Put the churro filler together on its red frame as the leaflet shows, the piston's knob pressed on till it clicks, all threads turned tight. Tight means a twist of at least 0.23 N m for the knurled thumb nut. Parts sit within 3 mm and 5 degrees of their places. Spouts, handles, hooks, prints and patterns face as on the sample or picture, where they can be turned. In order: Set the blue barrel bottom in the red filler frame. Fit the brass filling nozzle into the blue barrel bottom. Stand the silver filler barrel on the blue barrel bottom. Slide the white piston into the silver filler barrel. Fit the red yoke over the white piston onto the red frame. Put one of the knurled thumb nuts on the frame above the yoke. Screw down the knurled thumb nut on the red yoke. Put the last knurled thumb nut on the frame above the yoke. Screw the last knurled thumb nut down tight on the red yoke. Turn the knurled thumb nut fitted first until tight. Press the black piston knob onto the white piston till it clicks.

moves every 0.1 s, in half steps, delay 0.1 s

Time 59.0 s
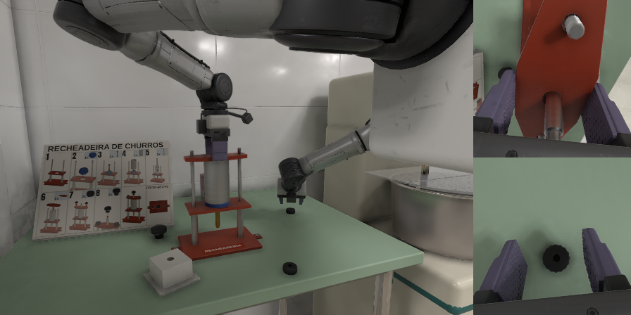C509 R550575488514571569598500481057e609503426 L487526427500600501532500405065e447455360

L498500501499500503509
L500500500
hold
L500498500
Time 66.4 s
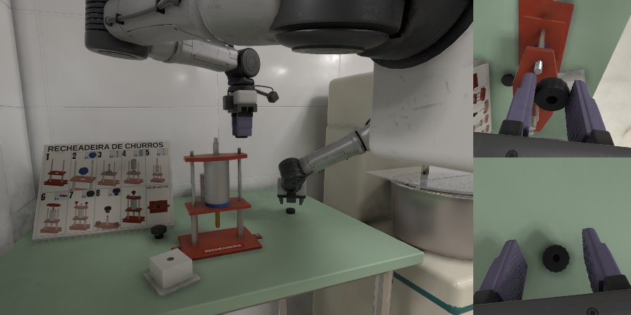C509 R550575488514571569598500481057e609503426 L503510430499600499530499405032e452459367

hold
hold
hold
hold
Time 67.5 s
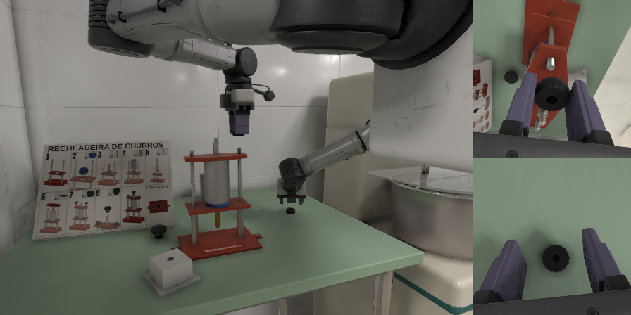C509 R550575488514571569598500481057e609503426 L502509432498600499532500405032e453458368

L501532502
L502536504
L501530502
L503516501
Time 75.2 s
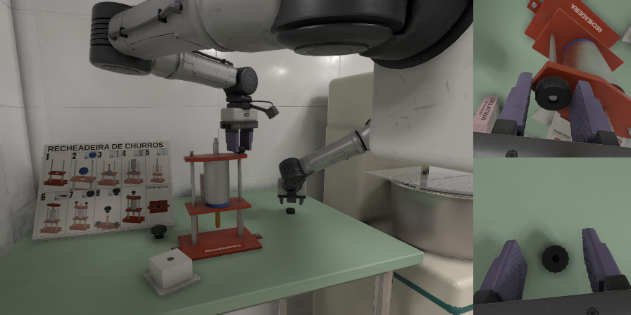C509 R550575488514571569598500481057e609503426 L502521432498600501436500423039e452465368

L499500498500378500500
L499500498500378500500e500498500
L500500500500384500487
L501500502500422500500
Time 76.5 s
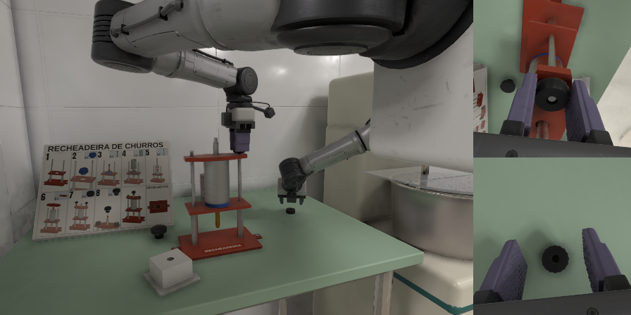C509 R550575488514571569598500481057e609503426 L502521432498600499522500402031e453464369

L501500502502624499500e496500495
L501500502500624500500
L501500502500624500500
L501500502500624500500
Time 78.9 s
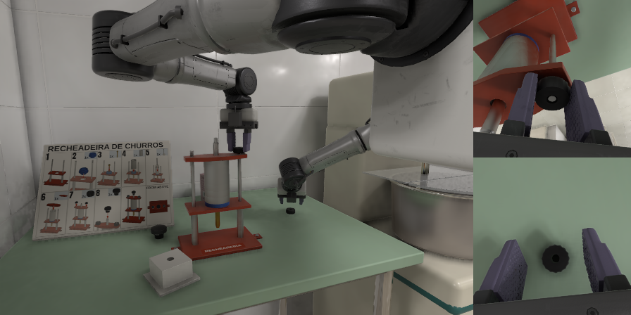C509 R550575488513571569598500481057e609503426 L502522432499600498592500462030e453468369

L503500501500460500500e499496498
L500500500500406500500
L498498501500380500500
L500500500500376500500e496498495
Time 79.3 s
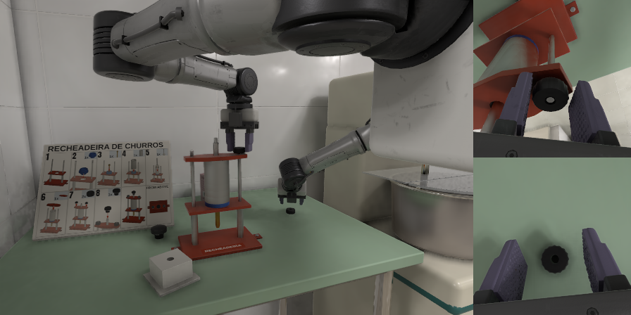C509 R550575488514571569598500481057e609503426 L503522432499600498598500479039e453468369

L500502500500376500500
L500500500500376500500e499494498
L500500500500376500500
L502498499500376500500
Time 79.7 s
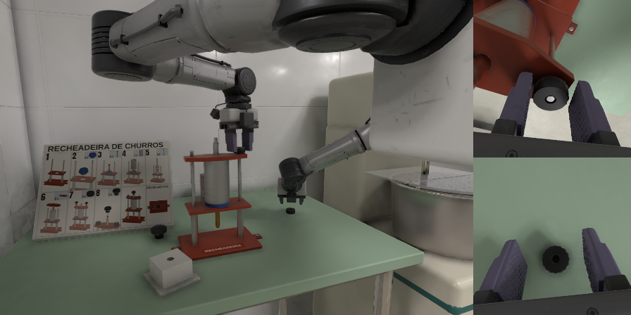C509 R550575488513571569598500481057e609503426 L503522432501600498578500563039e452468368

L500498500500376500500e496496495
L498502501500376500500
L500500500500378500500e500494500
L502502499500376500500
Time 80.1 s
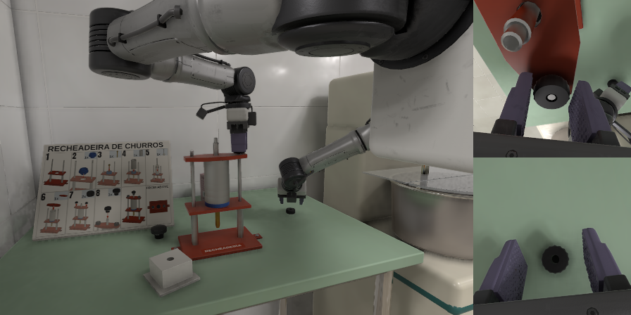C509 R550575488514571569598500481057e609503426 L503521432502600500500500600039e452467368

L500500500500376500500
L498500501500376500500e500496500
L500500500500376500500
L501500502500376500500e504494505
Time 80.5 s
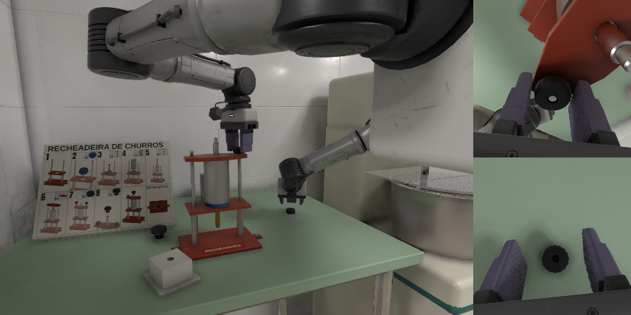C509 R550575488514571569598500481057e609503426 L502522432501600502422500563039e451467367

L500500500500376500500
L500498500500376500500e503490503
L500500500500376500500
L498500501500376500500
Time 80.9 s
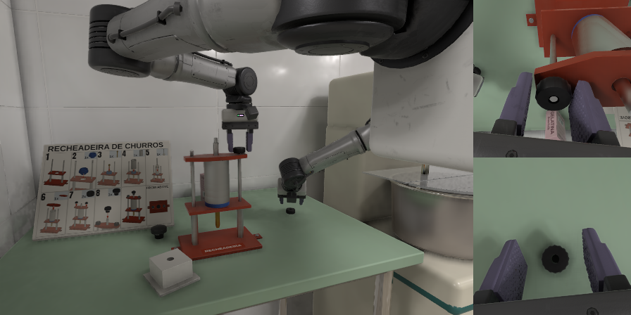C509 R550575488514571569598500481057e609503426 L503522432499600502402500479039e452466368

L499500498500376500500e500498500
L500500500500376500500
L500500500500376500500e504496505
L500502500500376500500
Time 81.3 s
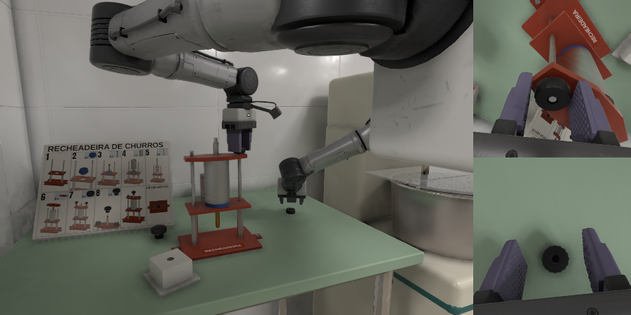C509 R550575488514571569598500481057e609503426 L503521432498600501455500411039e453465369

L500500500500376500500e503492503
L500500500500384500487
L500498500500424500500
L500498500500466500500
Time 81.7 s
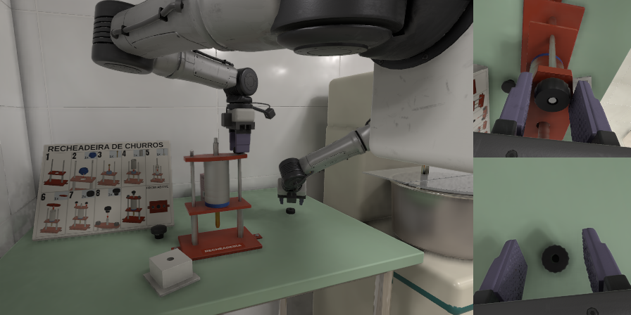C509 R550575488514571569598500481057e609503426 L502522432498600499540500408039e453464369

L500500500500490500500
hold
L500500500
hold
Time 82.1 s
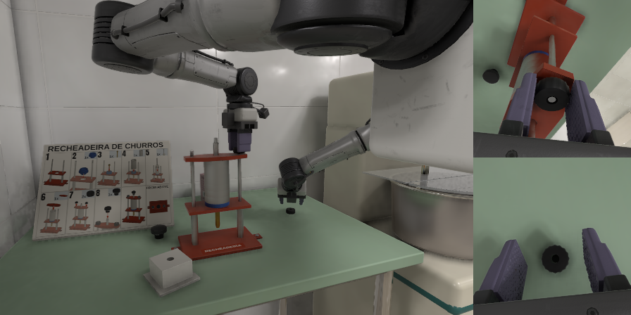C509 R550575488514571569598500481057e609503426 L502521432498600499554500416032e453464369

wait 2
L500500500500550500500
L500500500500600500500e500500500
L500500500500622500500
L500500500500624500500
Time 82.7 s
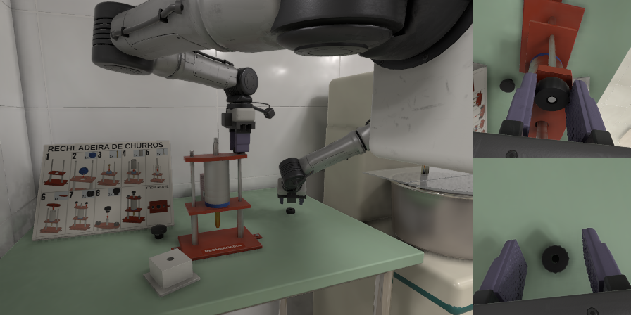C509 R550575488514571569598500481057e609503426 L502521432498600499522500403032e453465369

L501500502500624500500e496500495
L501500502499624498500
L501500502499622498500
L501500502500624500500e496504495
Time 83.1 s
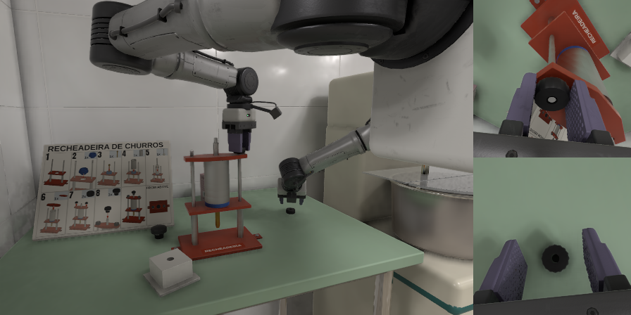C509 R550575488513571569598500481057e609503426 L502522432498600501438500421032e452465368

L501500502500624500500
L502500504500624500500
L502500504500622500500e500502500
L502500504499624498500
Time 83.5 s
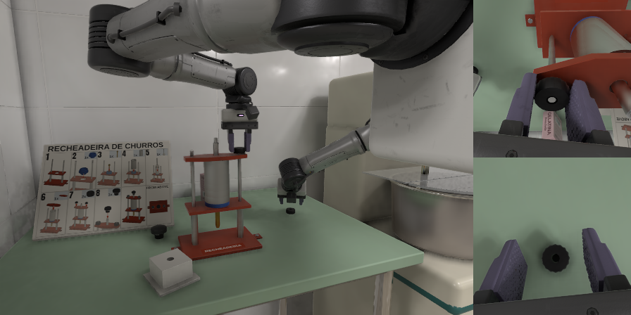C509 R550575488514571569598500481057e609503426 L502522432500600502400500498032e452466368

L503500503499624498500e500502500
L503500503502624499500
L503500503501626497500e500502500
L503500503499624498500
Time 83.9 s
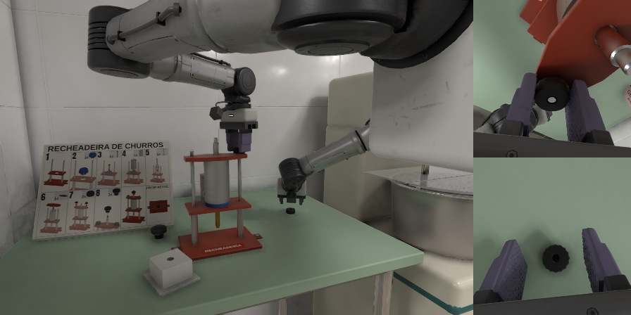C509 R550575488513571569598500481057e609503426 L502522432501600501436500577032e452467368

L504500500500624500500
L504500500499624498500e504502505
L504500500499624498500
L504500500499624498500
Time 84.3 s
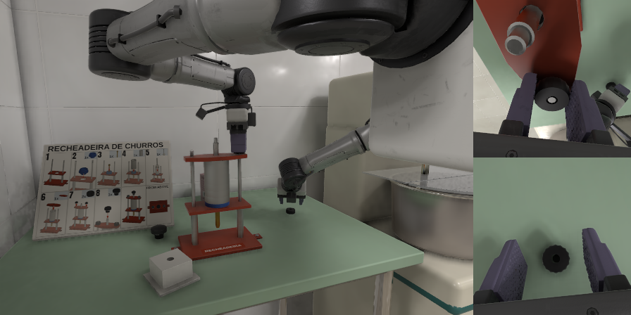C509 R550575488513571569598500481057e609503426 L502522432501600499520500598032e452468368

L504500500499624498500e504502505
L504500498499624498500
L504500498499624498500e504498505
L502500499499624498500
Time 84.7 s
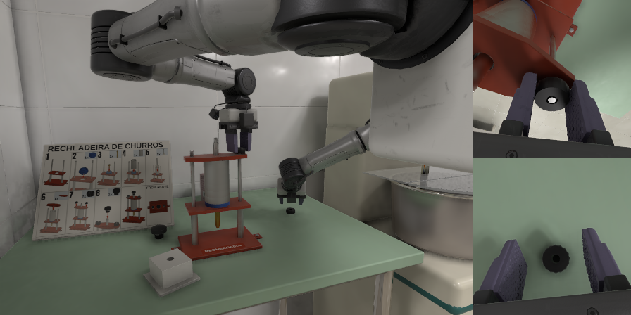C509 R550575488514571569598500481057e609503426 L502522432501600498589500546032e452468368

L502500499499624498500
L502500499500618500510e500500500
L502500499500578500507
L502500499500526500500
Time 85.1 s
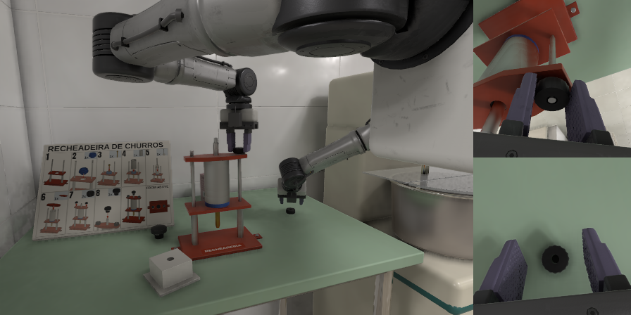C509 R550575488514571569598500481057e609503426 L502522432499600498592500461032e453468369

L502500499499460498500
L502500499500408500500e499496498
L498500501500382500500
L500500500500376500500
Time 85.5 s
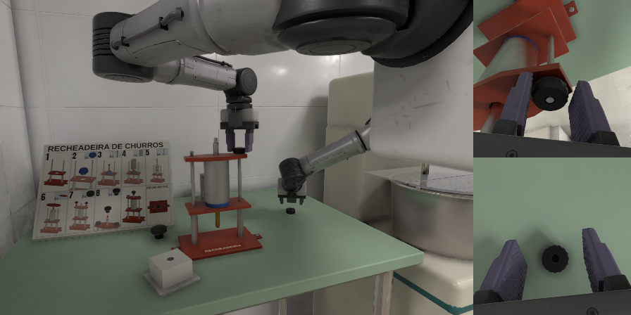C509 R550575488514571569598500481057e609503426 L503522432500600498598500478039e453468369

L500500500500376500500e500496500
L500500500500376500500
L500500500500376500500
L500502500500376500500e500498500
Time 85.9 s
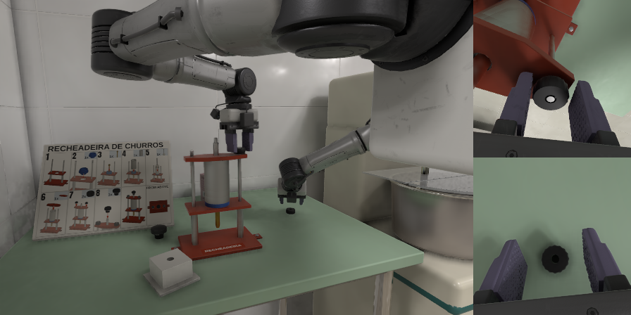C509 R550575488514571569598500481057e609503426 L503522432501600499578500563039e452468368

L500500500500376500500
L500498500500376500500
L500500500500376500500e500494500
L500500500500376500500
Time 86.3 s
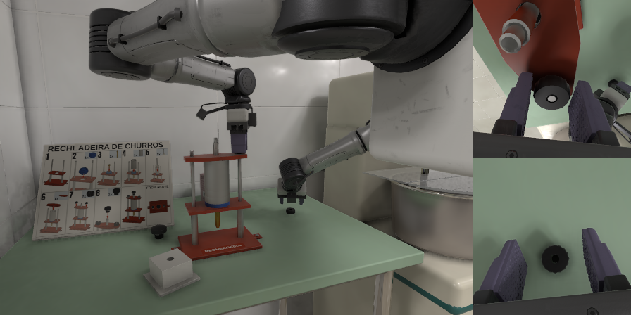C509 R550575488514571569598500481057e609503426 L503522432502600500500500600039e452468368

L500500500500376500500
L500500500500376500500
L500500500500376500500e500496500
L501500502500376500500
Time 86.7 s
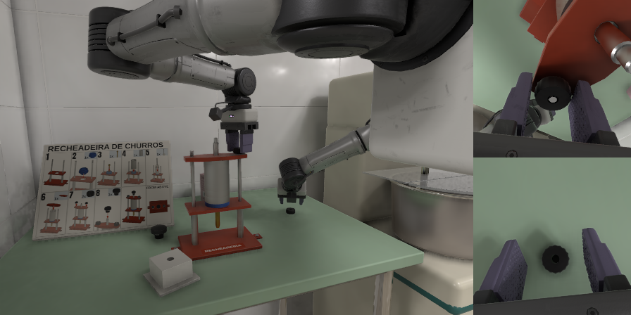C509 R550575488514571569598500481057e609503426 L503522432501600502422500563039e452467368

L499500503500378500500e503490503
L498500501500376500500
L499498498500376500500
L499500498500376500500
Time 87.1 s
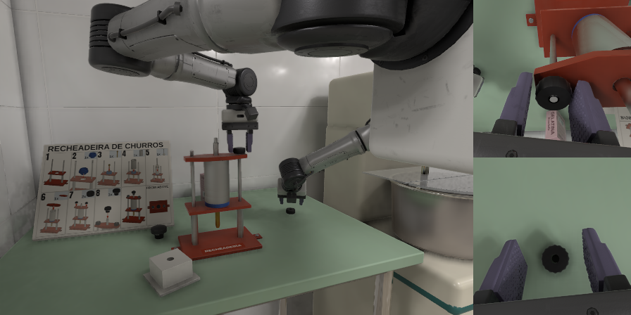C509 R550575488514571569598500481057e609503426 L503522433499600502402500479039e452466368

L500502500500376500500e504496505
L500500500500376500500
L500498500500376500500
L500500500500376500500e503494503
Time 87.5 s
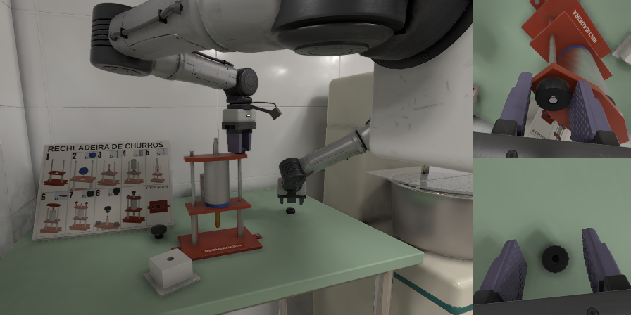C509 R550575488514571569598500481057e609503426 L502522432498600501455500411039e453465369

L500500500500376500500
L500500500500384500487
L500500500500422500500
L500500500500466500500
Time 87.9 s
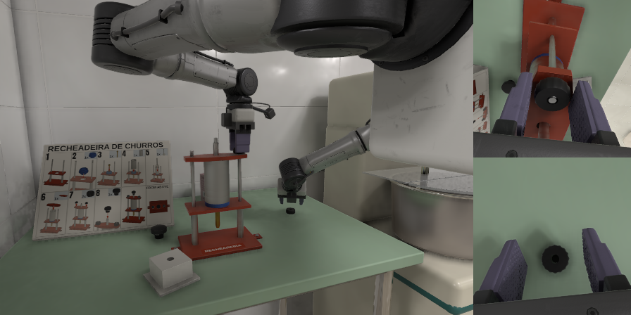C509 R550575488514571569598500481057e609503426 L502522432498600499540500408039e453465369

L500500500500490500500
L500500500
hold
hold
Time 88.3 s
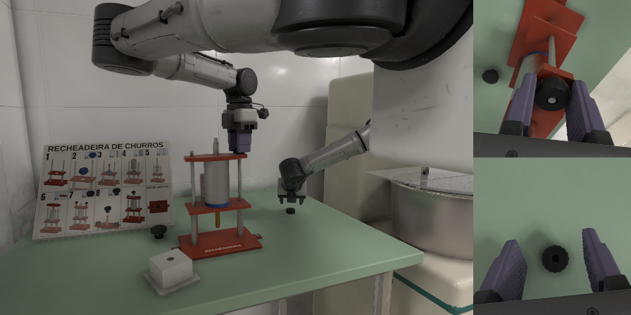C509 R550575488514571569598500481057e609503426 L502522432499600499554500416032e453465369

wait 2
L500500500500550500500e500496500
L500500500500600500500
L500500500500622500500
L501500502502624499500e496502495
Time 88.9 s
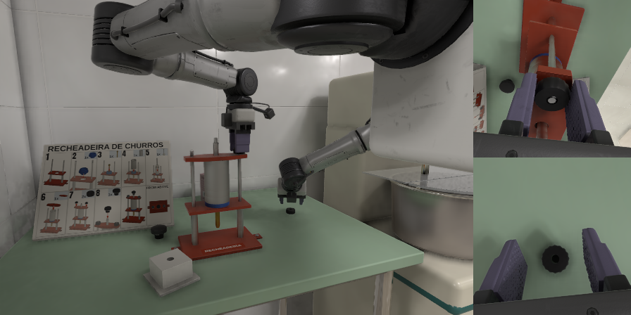C509 R550575488513571569598500481057e609503426 L502522432498600499523500403032e453465369

L501500502502624499500
L501500502500624500500
L501500502500624500500e496502495
L501500502500624500500
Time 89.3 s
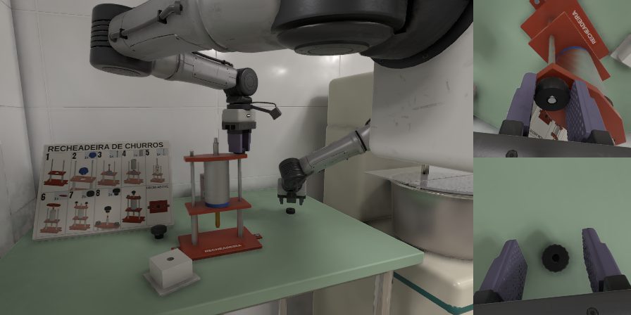C509 R550575488514571569598500481057e609503426 L502522432498600501438500421032e452466368

L501500502500624500500e500500500
L501500502499624498500
L502500504499624498500
L503500503499624498500e500502500
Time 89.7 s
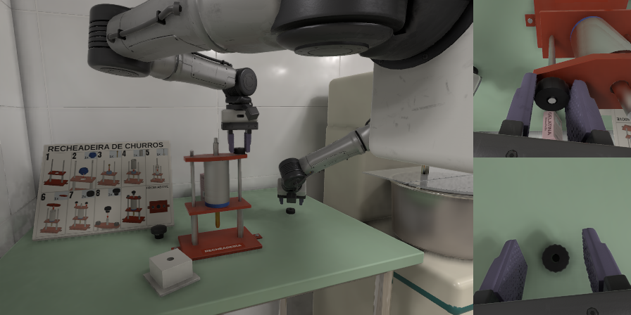C509 R550576488514571569598500481057e609503426 L502522432500600502400500499032e452466368

L503500503501624497500
L503500503501624497500
L503500503501624497500e500500500
L503500501499622498500
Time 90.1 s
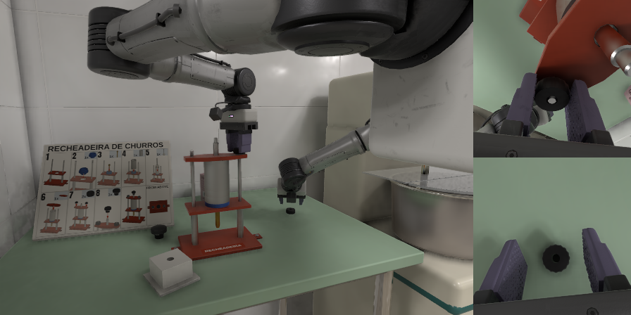C509 R550575488513571569598500481057e609503426 L502522432501600501437500577032e452467368

L503500501500624500500
L504500500500624500500
L504500500499624498500e504502505
L504500500499624498500
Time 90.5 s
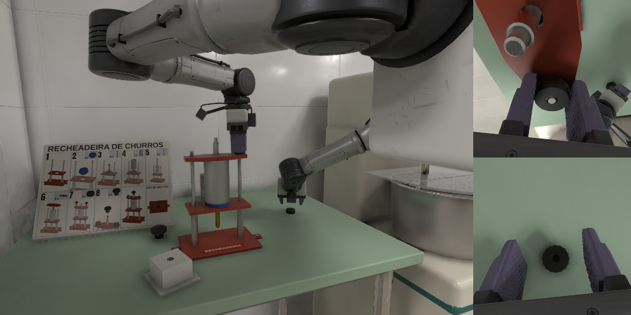C509 R550575488514571569598500481057e609503426 L502522432501600500520500598032e452468368

L504500500500626500500
L502500499500624500500e504500505
L502500499500624500500
L502500499500624500500
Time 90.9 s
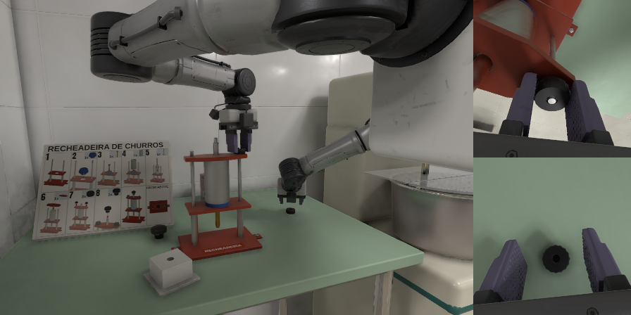C509 R550575488514571569598500481057e609503426 L502522432501600499589500546032e452468368

L502500499500624500500e504498505
L502500499498616501510
L502500499498578501507
L502500499500528500500
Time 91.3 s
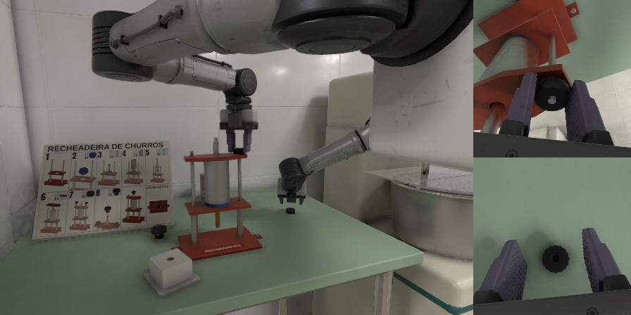C509 R550575488514571569598500481057e609503426 L502522432499600498592500461032e453468369

L500500500500464500500
L498500501500414500500e499496498
L500500500500390500500
L500500500500386500500
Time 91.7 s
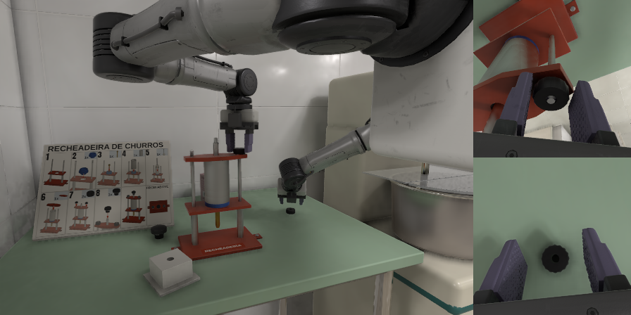C509 R550575488514571569598500481057e609503426 L503522432499600498597500476039e453468369

L502500499500386500500e500496500
L500500500500386500500
L500498500500386500500
L500502500500386500500
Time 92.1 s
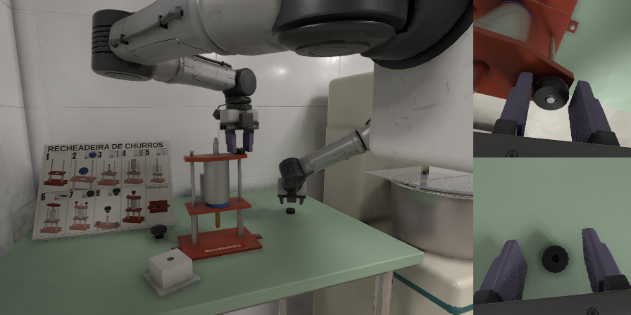C509 R550575488514571569598500481057e609503426 L503522432501600498584500555039e452468369

L500500500500386500500e500494500
L500500500500386500500
L498498501500384500500
L500502500500386500500
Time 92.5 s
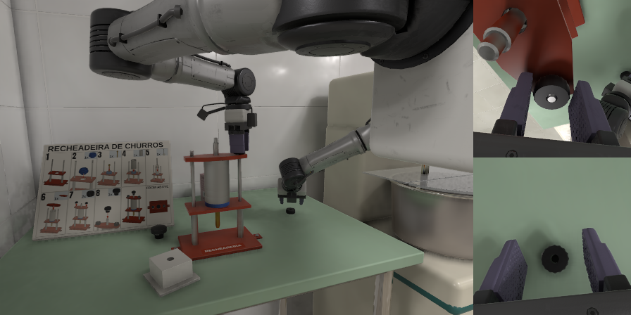C509 R550575488514571569598500481057e609503426 L503522432502600500517500599039e452467368

L502500499500386500500e500496500
L500500500500386500500
L499500503500386500500e500494500
L500502500500386500500
